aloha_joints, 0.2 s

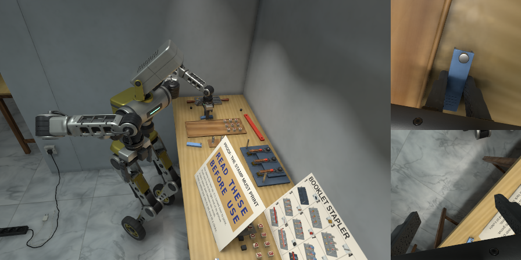R joints 3 124 20 112 130 -96 29, 317 -340 328, 0 0 -100, 0 100 0, 110. L joints 85 128 -110 125 78 -69 47, 150 491 14, 0 0 -100, -73 68 0, 24. Torso joints 369. Base. Camera 804 -753 1009, -40 67 -63, 84 54 4
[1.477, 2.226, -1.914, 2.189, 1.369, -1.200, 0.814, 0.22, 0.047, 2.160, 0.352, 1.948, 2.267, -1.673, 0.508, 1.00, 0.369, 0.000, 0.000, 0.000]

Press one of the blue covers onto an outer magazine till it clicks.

[1.469, 2.243, -1.862, 2.206, 1.399, -1.236, 0.805, 0.16, 0.047, 2.160, 0.352, 1.948, 2.267, -1.673, 0.508, 1.00, 0.369, 0.000, 0.000, 0.000]
